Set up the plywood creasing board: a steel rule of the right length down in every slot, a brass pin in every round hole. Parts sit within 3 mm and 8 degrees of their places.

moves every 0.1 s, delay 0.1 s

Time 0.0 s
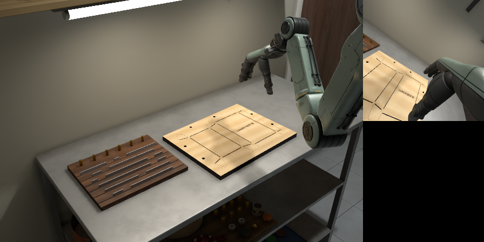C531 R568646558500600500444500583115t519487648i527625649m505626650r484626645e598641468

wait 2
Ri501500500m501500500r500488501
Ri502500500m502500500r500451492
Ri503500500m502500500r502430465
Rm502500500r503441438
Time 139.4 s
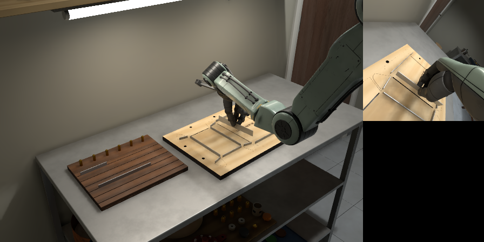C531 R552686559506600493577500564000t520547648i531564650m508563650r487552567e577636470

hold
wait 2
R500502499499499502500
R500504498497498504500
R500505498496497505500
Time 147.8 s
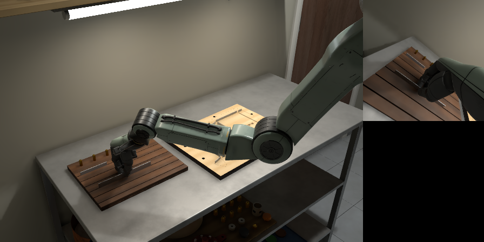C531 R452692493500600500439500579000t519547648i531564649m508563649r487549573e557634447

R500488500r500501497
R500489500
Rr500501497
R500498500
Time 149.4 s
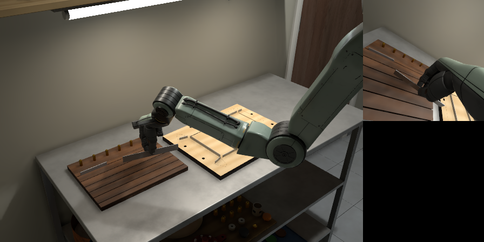C531 R479681511501600500467500594000t519547648i531564649m508564650r487552567e569640449

R552500537501518498500
R551500537500519498500
R551500537500519498500
R551500537501518498500
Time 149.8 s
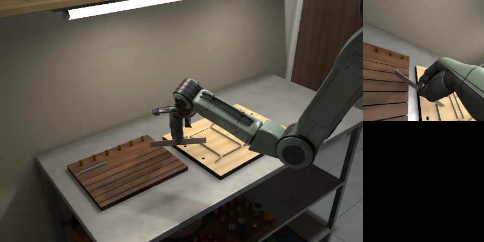C531 R502681527502600499495501600000t519547648i531564649m508564650r487552567e577642451

R552500538501518498500
R551500538500519498500
R551500538500519498500
R551500538500518498500
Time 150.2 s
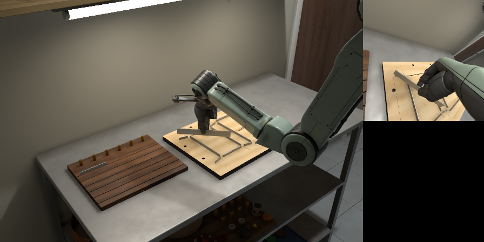C531 R525681543504600498523501597000t519547648i531564649m508564650r487552567e581642455

R551500538500518498500
R551500538500519498500
R552499538501519498500
R552499538501518498500
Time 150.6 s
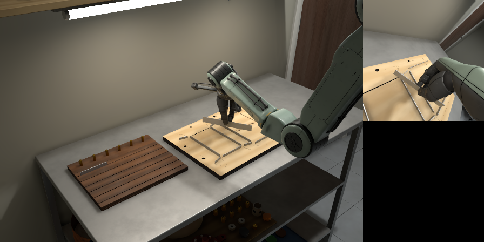C531 R548681559505600496549501587000t519547648i531564649m508564650r487552567e583640463

R550500537500517498500
R546500535500517499500
R541500531500515499500
R535501526500512498500
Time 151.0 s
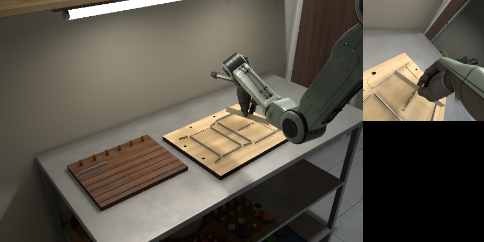C531 R569681573504600494569501572000t519547648i531564649m508564650r487552567e584636474

R528504521500510498500
R518509513500507499500
R508512507
R502508502501501500500
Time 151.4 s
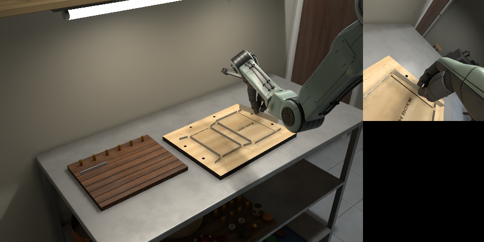C531 R578685579505600493577501564000t519547648i531564649m508564650r487552567e585634480

hold
R500499500
hold
R500500500
hold
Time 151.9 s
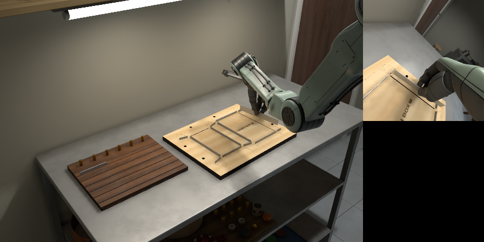C531 R578686579505600493577500564000t519547648i531564649m508564650r487552567e585634480

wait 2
R500502499499499501500
R500505499497498503500
R500506499496498504500
R500505499497499504500
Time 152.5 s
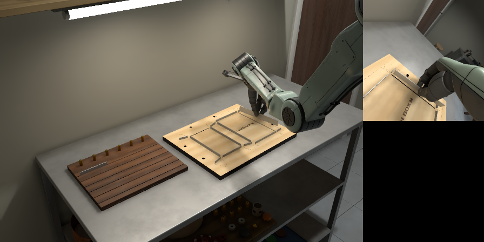C531 R578687579502600491576505565000t519547648i531564649m508564650r487552567e586634480

R500505499498500503500
R500505499
R500503500500502500500
R501501501500504500500
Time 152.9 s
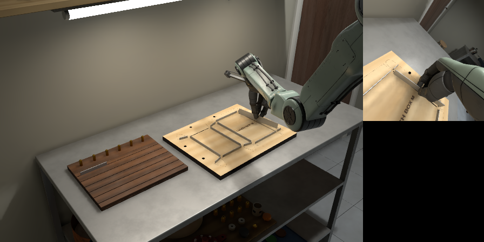C531 R578690578499599488575509565000t519547648i531564649m508564650r487552567e587633481

R501500501500504500500
R501500501500504500500
R500500500500504500500
R500500500501503499500
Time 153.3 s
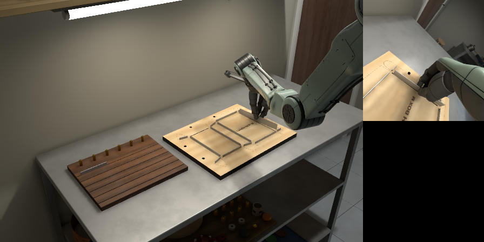C531 R578690579498599488579509560000t519547648i531564649m508564650r487552567e586632483

R499501499502498498500t500510496i499497499
R497502498503494497500
R496503499505495497500
R496503501506498498500
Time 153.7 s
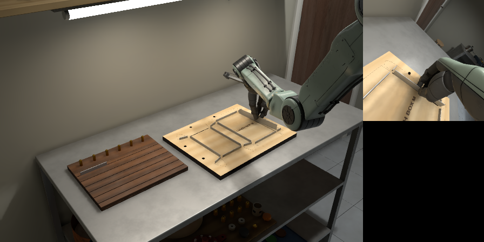C531 R578691579502600492577504563000t519547648i531564650m508564650r487552567e586634479

R498505499506499501500
R501505498505500503500
R501503499503500502500
R500501500502500501500
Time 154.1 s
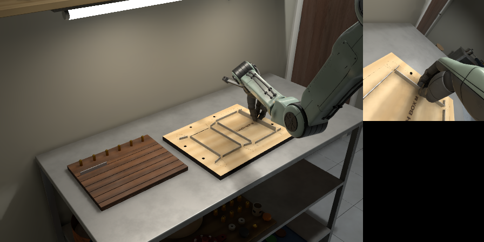C531 R577693579500600500577500564000t519547648i531564650m508564650r487552567e587636475

hold
hold
R500501499499500500500t501507498m500496498
R501503499t500502500i500499500m500499500
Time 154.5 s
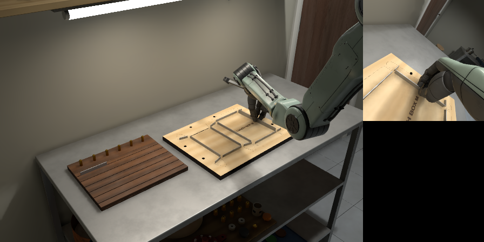C531 R577693579500600501577499564000t519547648i531564650m508564650r487552567e587637475

Rt500499500i500501500m500501500
hold
Ri500501500m500501500
Rt500499500i500501500m500501500
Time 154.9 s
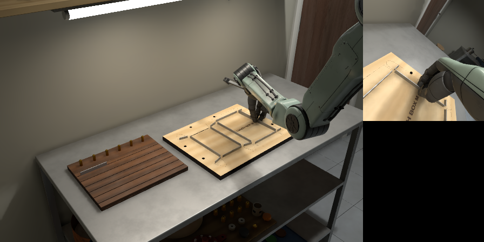C531 R577693579500600500577500564000t519546648i531565650m508565650r487552567e587637475

Rt500497500i500504500m500503500
Rt500492500i500509500m500508500r500499503
Rt500491500i500508500r500499506
Rt500491500i500504500r500499506
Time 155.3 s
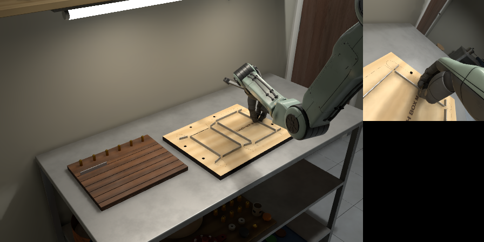C531 R577693578500600500577500564011t519541648i531571650m508570650r487551569e587637475

R500499500t501494501r500499507
R499492500t501496501r500499506
R498483499t500500501i500501500r500498505
R492476496500497500500t500506499i500499500m500498499r500499502
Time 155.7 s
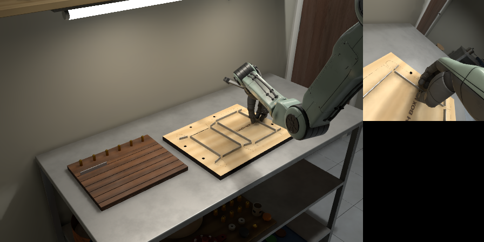C531 R577691578500600500577500564021t520533649i531573650m508573650r487549578e587637475

R483473491500495499500t500503500i500500501m500501500r500499501
R469477483500491499500t500502500i500501500m500501500
R457484477500488500500t500505499i500498499m500499499r500500499
R449489473499485500500t500502500i500499500m500501500r500500501
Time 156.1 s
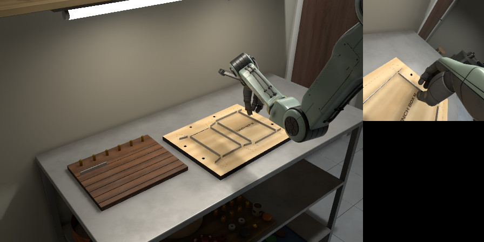C531 R567681573501600501569499572017t519537649i531574650m508573650r487548579e585638470

R444492470499484500500m500500501r500500501
R442494469499483501500i500501501m500501501r500500501
R441494470499483501500
R441494470500483501500
